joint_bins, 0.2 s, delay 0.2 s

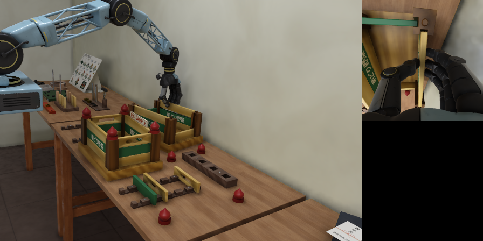R joints -9 66 13 57 -16 53 13, 938 238 173, 9 1 -100, 98 18 9, 7, tips 0 -17 175, 30 13 178, 0 13 178, -30 13 178. Torso joints 667. Base. Camera -97 -1284 648, 57 77 -30, 82 -57 7

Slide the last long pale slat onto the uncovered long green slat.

128 128 128 127 128 128 128 0 128 113 134 128 136 130 128 136 131 128 137 131 128 128 128 128
